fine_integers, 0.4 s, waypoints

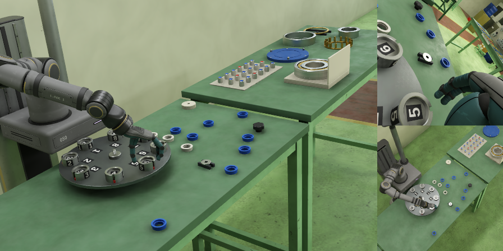R 520 -5 93, 0 0 -100, 70 71 0, 58, tips 12 3 105, 21 73 106, 6 74 105. Base. Camera 1508 -927 783, -60 69 -41, 77 63 -9
51953,-476,9342,11938,29052,11,5789,1241,294,10475,2098,7306,10558,645,7379,10546,0,0,0

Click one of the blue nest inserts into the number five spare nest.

60250,-7672,9697,18834,25195,3,6319,1242,175,10475,1998,7724,10548,542,7691,10537,-8,2,0
